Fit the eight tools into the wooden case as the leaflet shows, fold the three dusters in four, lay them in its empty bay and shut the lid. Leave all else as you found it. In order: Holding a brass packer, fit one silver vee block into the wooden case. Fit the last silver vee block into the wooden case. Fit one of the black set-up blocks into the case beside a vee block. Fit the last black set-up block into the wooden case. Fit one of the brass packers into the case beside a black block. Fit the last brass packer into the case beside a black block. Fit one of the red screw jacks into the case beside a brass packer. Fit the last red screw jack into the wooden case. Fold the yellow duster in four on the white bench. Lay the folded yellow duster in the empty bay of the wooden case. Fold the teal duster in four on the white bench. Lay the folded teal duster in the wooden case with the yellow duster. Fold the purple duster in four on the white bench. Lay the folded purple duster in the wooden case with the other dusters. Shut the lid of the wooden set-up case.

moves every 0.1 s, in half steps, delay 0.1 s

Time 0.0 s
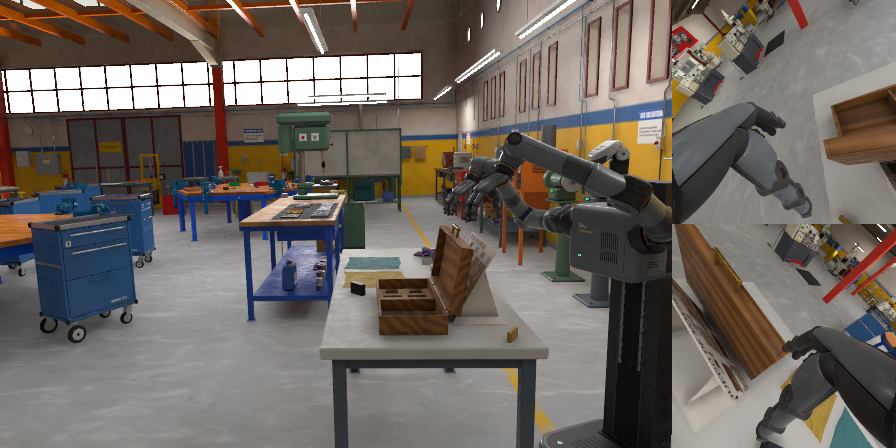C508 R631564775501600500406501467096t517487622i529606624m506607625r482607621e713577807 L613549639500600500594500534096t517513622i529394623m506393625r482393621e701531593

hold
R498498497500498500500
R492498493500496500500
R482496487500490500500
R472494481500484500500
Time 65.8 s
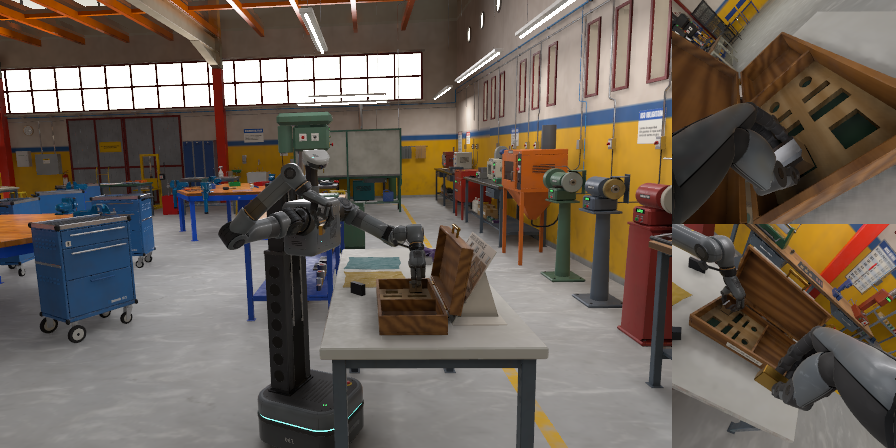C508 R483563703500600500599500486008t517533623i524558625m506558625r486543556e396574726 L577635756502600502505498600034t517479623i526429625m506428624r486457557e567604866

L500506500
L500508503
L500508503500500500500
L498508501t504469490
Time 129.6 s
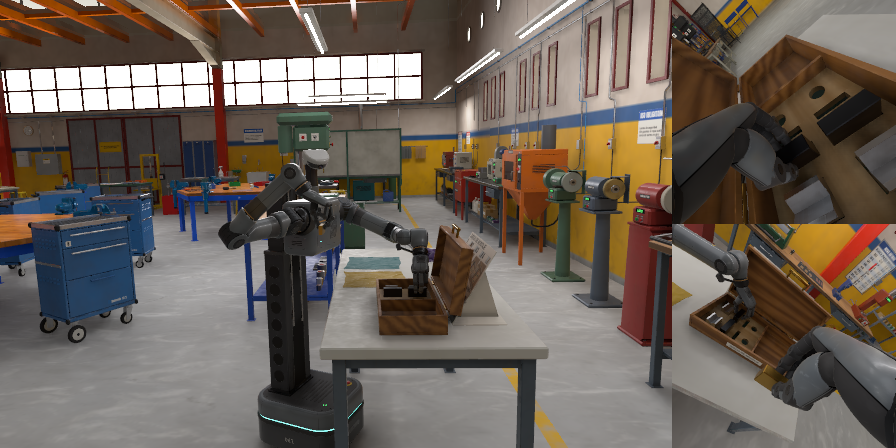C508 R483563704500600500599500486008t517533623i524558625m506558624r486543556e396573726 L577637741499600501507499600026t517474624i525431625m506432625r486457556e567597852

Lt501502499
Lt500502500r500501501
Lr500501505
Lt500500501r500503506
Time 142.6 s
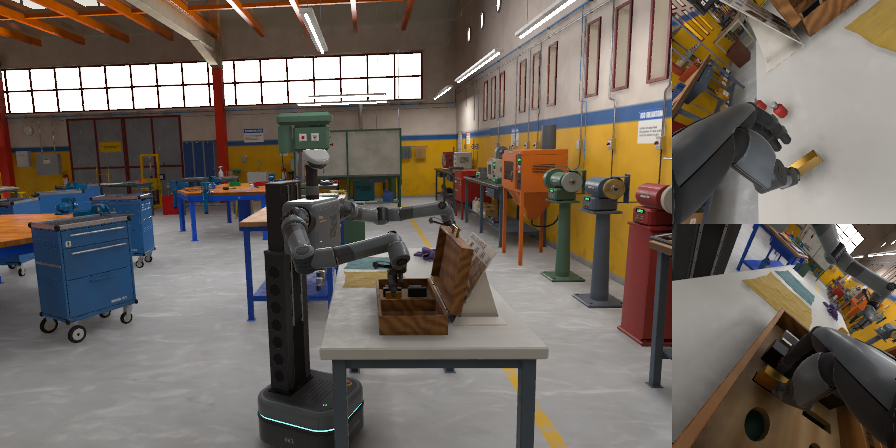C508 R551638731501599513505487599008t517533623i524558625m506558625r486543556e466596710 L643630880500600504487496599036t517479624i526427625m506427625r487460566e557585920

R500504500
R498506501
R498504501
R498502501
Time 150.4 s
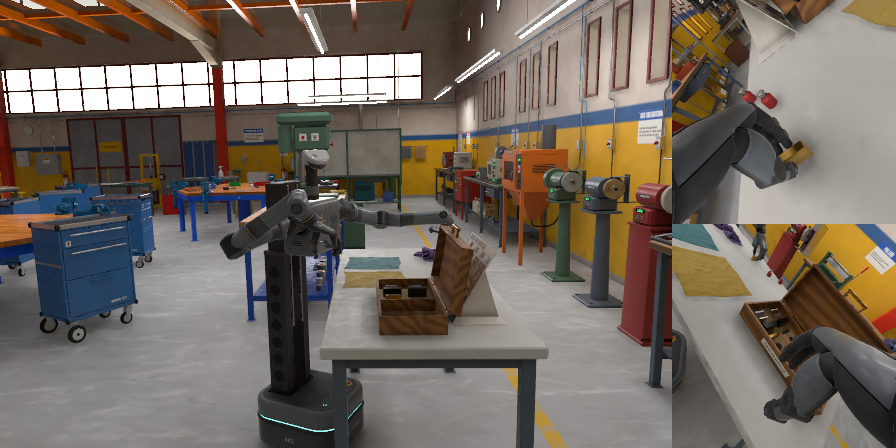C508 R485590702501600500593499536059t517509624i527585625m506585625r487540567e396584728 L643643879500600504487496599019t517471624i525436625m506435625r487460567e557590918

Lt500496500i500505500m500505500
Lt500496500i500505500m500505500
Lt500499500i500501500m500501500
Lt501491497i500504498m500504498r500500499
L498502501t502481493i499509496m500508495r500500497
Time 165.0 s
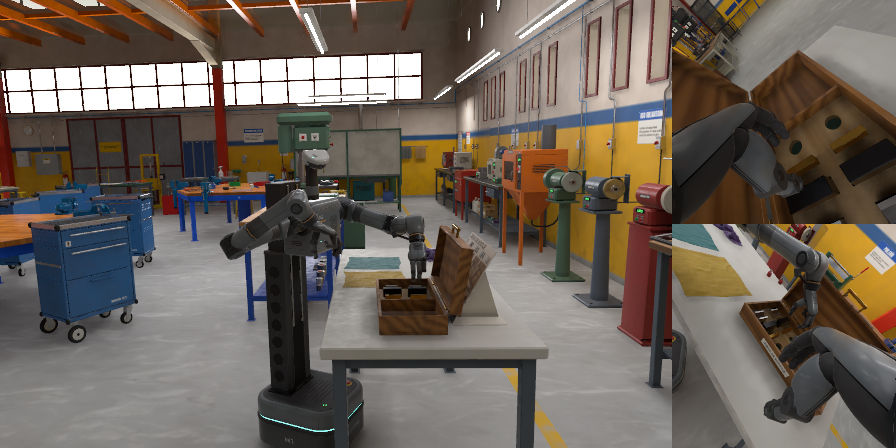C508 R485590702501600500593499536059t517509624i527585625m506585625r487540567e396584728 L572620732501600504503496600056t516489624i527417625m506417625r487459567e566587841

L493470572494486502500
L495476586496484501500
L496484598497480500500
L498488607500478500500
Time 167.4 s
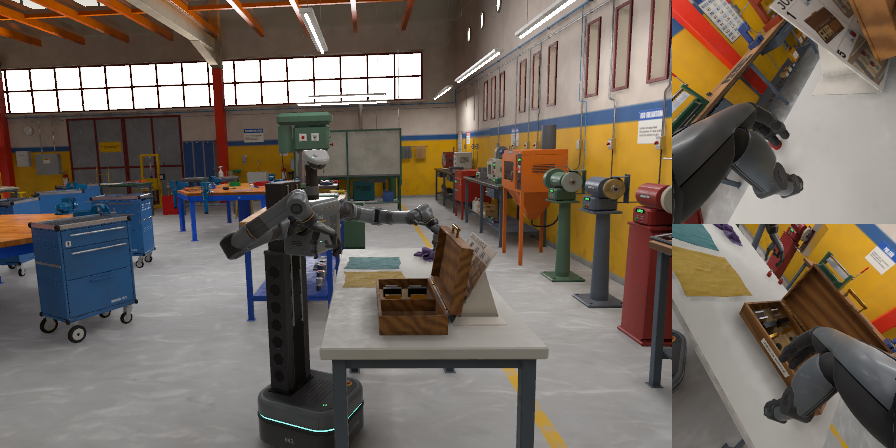C508 R485590702501600500593499536059t517509624i527585625m506585625r487540567e396584728 L626620832507600494424509564056t516490624i527417625m506417625r487459567e553586924

L569524529500488497500
L565524527500490497500
L556522525499492498500
L545518521500492500500
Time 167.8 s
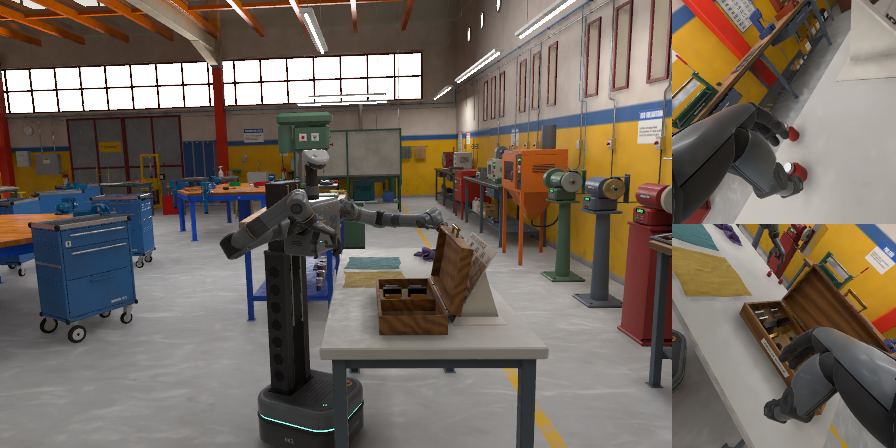C508 R485590702501600500593499536059t517509624i527585625m506585625r487540567e396584728 L642626838508600494419510557056t516490624i527417625m506417625r487459567e556590920

L530510512
L519506508500496497500
L508502504
hold
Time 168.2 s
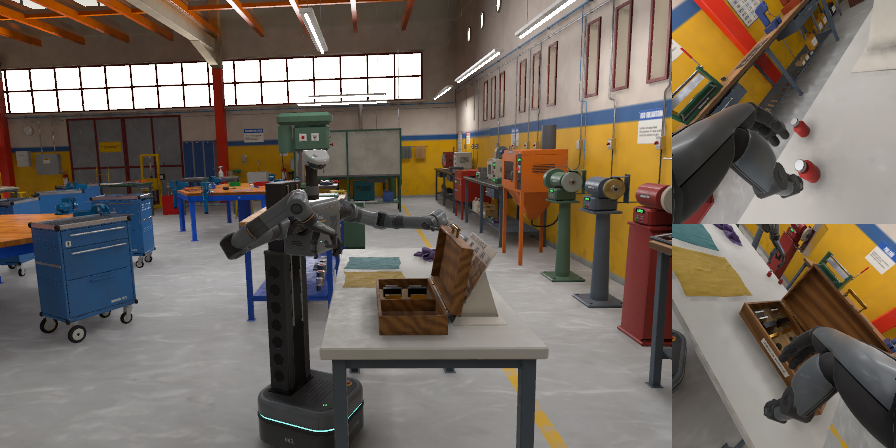C508 R485590702501600500593499536059t517509624i527585625m506585625r487540567e396584728 L647628840509599494417510555056t516490624i527417625m506417625r487459567e557591918

L500500500500500500500
L500500500
Lt500497500i500503500m500503500
L500504500t501492500r500500499
L500510500501500502500t500497500i500502500m500502500r500501500
L500520500t500492499i500504500m500504499r500500499
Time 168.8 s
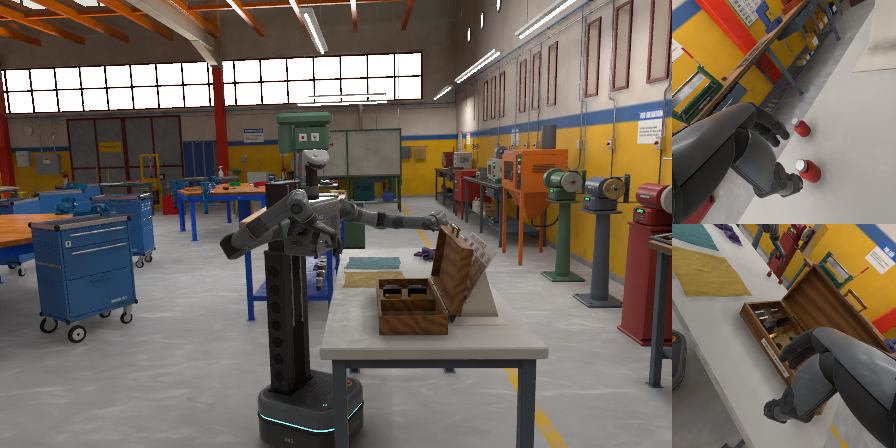C508 R485590702501600500593499536059t517509624i527585625m506585625r487540567e396584728 L647628840509599494417510555051t517487624i527419625m506419625r487459567e557591918

L500526500502500503500t499500500i500502500m500502500r500500501
L499534498t500495500i500503500m500503500r500500499
L499536498500500503500t500502500i500501500m500500501r500500501
L500536500500500503500
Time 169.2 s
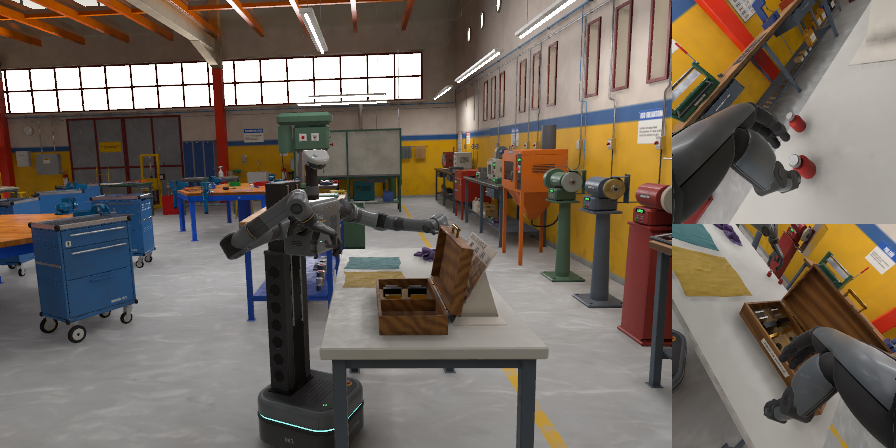C508 R485590702501600500593499536059t517509624i527585625m506585625r487540567e396584728 L647633840507600496417508555044t516483623i526422625m506422625r487460567e557593917

L500534500t500503500
L500532500
L500526500m500500499
L500516500r500500499
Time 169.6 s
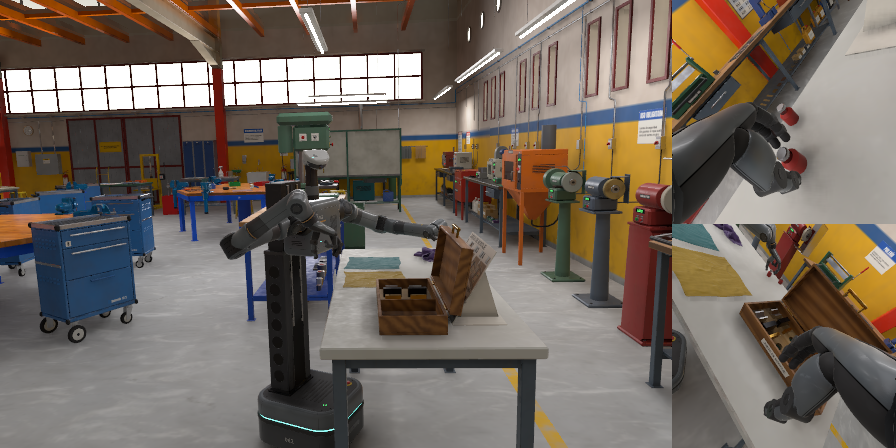C508 R485590702501600500593499536059t517509624i527585625m506585625r487540567e396584728 L647641840505600496417507555046t517484623i526422625m506422625r487460567e556596916

L500510500
L500506500
hold
hold
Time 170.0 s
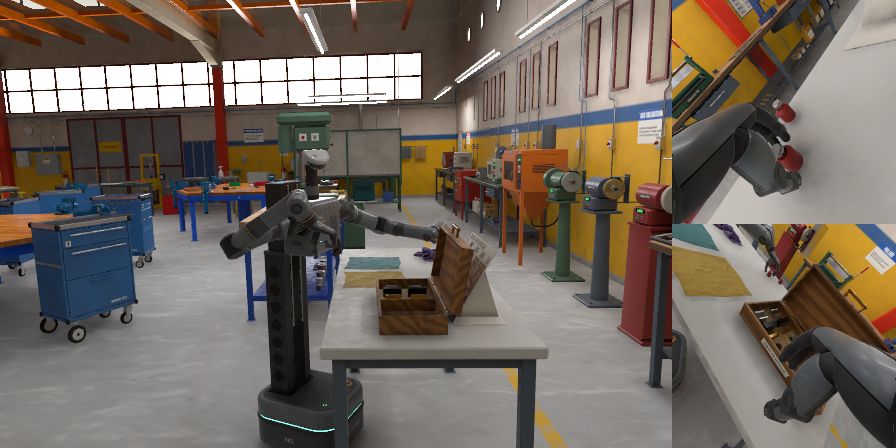C508 R485590702501600500593499536059t517509624i527585625m506585625r487540567e396584728 L647644840506600496417507555046t516484623i526422625m506422624r487460566e556597915

hold
Lt500495500i500505500m500504500
hold
Lt500495500i500505500m500504500
Lt500496500i500505500m500504500
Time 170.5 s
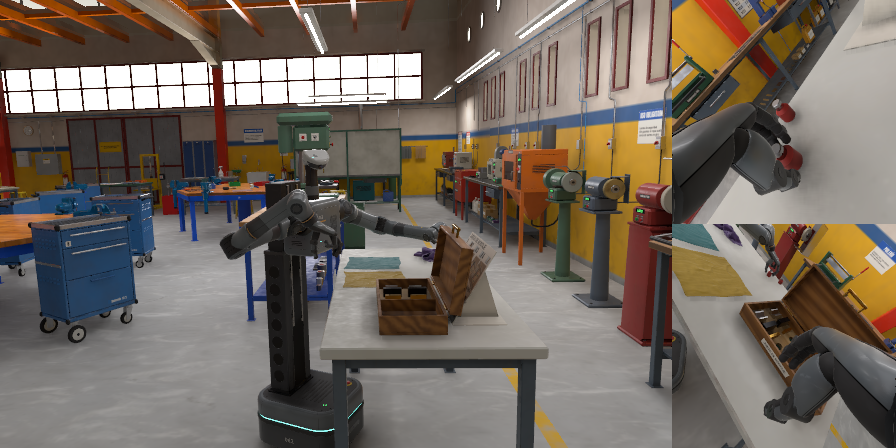C508 R485590702501600500593499536059t517509624i527585625m506585625r487540567e396584728 L647644840506600496417507555037t517480624i526427625m506425624r487460566e556597915

Lt500496500i500505500m500504500
Lt500496500i500505500m500504500
Lt500496500i500501500m500504500
Lt500496500m500504500
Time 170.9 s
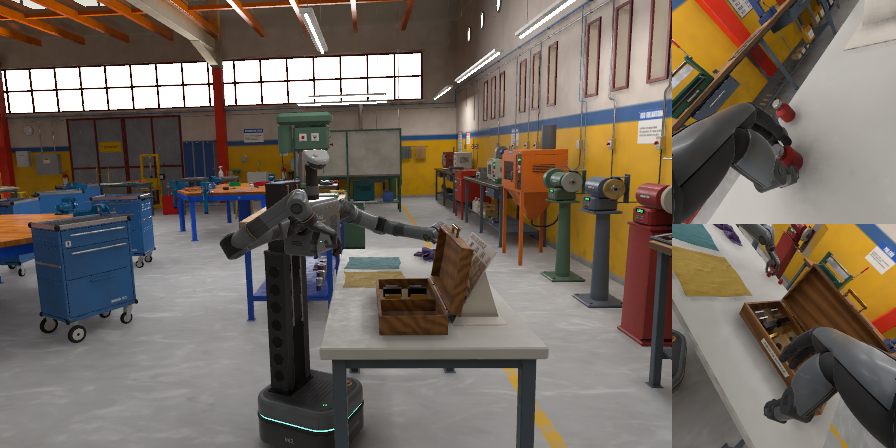C508 R485590702501600500593499536059t517509624i527585625m506585625r487540567e396584728 L647644840506600496417507555029t517476624i525432625m506430624r487460566e556597915

Lt500496500m500504500
Lt501495499i500504499m500502499
Lt501486496i499509498m500506498r500500498
Lt502477493i499513497m500510496r500500497
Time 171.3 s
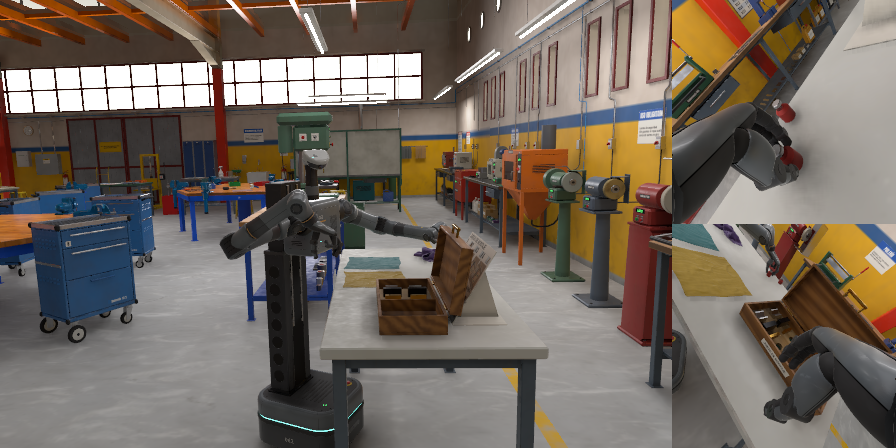C508 R485590702501600500593499536059t517509624i527585625m506585625r487540567e396584728 L647643840506600496417507555026t517474624i525432625m506431624r487460566e556597915

Lt502476492i499513497m500512496
Lt502482495i499510498m500509497r500500497
Lt502483495i499509498r500500497
hold
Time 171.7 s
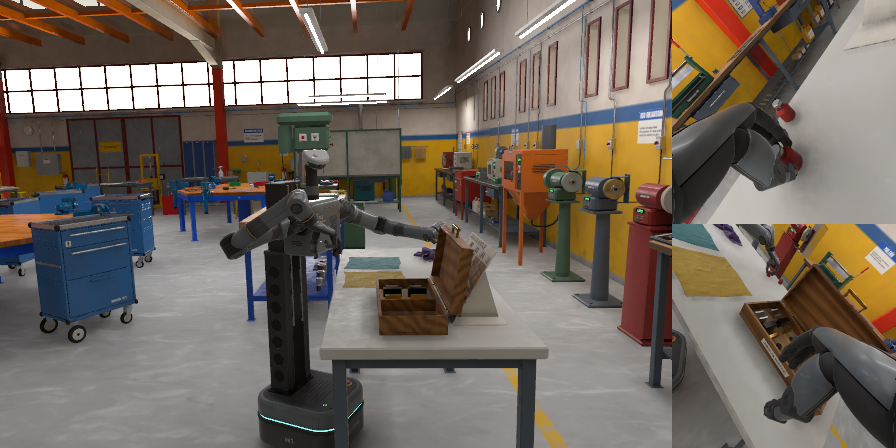C508 R485590702501600500593499536059t517509624i527585625m506585625r487540567e396584728 L647644840506600496417507555024t516473623i525434625m506432624r487460562e556597915

Lr500500497
L500496500
L500490500
L500480500r500499498
L500468500t503480494i499510497m500510497e505480506
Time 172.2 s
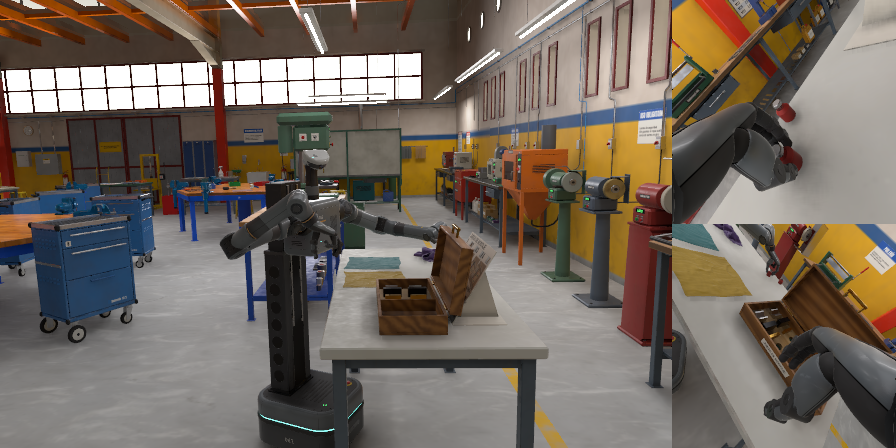C508 R485590702501600500593499536059t517509624i527585625m506585625r487540567e396584728 L647643840506600496417507555024t516473623i525434625m506432624r487460559e556597915

L500456500t503478493i499512497m500511496r500499498
L499444498t503475492i499513496m500512496r500499499
L496440498m500512495r500499499
L492438496r500499499
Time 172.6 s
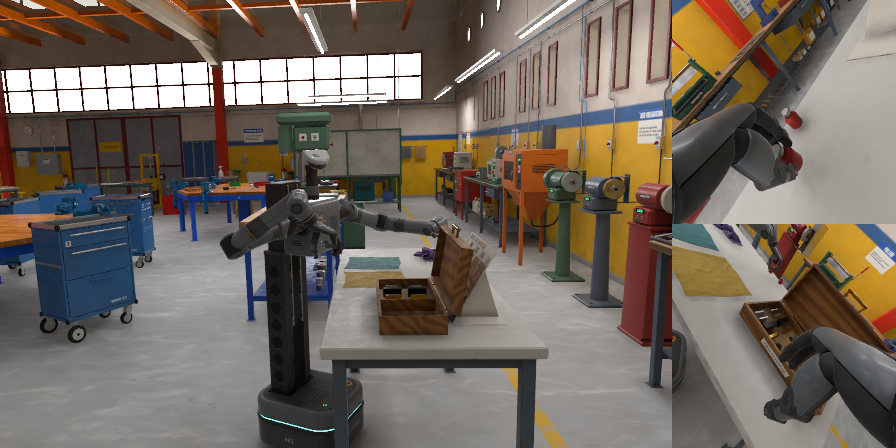C508 R485590702501600500593499536059t517509624i527585625m506585625r487540567e396584728 L647635840506600496417507555024t516473623i525434625m506432624r487458557e557593917

L481444495
L464448487500502500500
L447456481
L430464474500502500500
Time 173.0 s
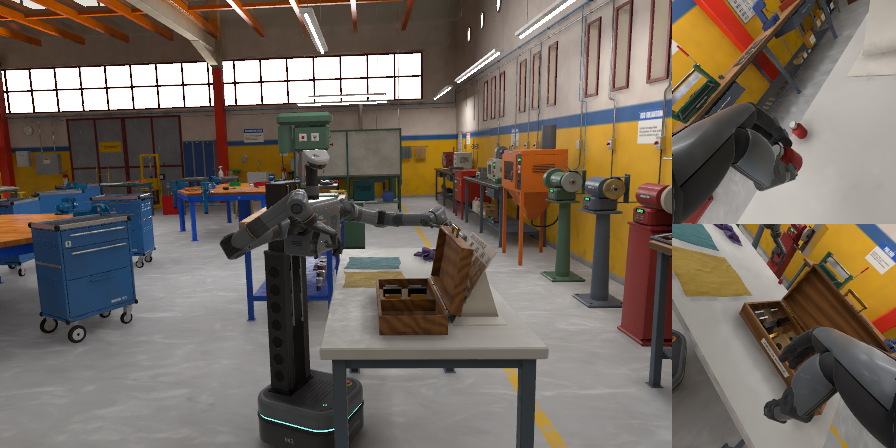C508 R485590702501600500593499536059t517509624i527585625m506585625r487540567e396584728 L643623839506600496417507556023t516473623i525434625m506432624r486457556e557588919

L415470468500504500500
L406472465501504502500
L402474463501504502500
L402474463500504500500
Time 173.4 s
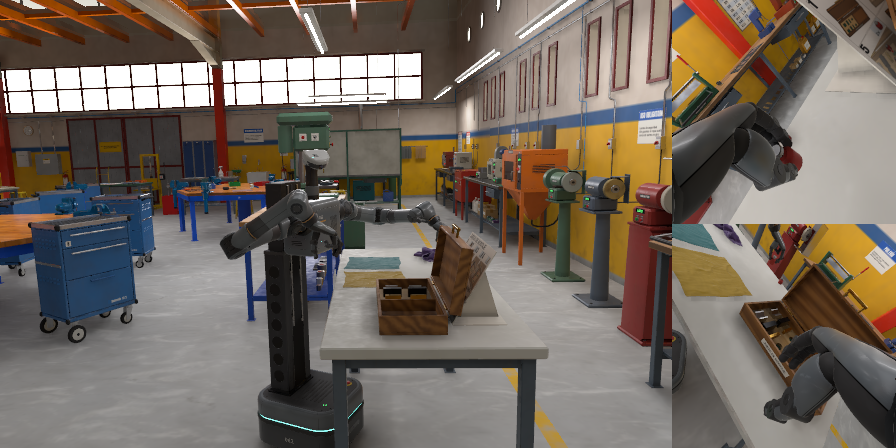C508 R485590702501600500593499536059t517509624i527585625m506585625r487540567e396584728 L623615831506600496419507558023t516473623i525434625m506432624r486457556e553585924

L402476460500504500500
L404478459501504502500
L409480453500504503500
L415482445498504501500
